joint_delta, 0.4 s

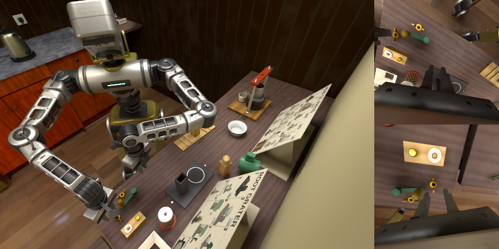R joints 83 17 -101 69 -92 76 -8, 523 -82 77, 0 0 -100, 87 -49 0, 33. L joints 79 27 -81 106 -98 96 -47, 397 64 168, -1 0 -100, -81 58 1, 17. Torso joints 444. Base. Camera 837 204 846, -69 9 -72, 16 99 -4

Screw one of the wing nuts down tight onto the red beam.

R473482493471489476498500 L500499499499500501500500
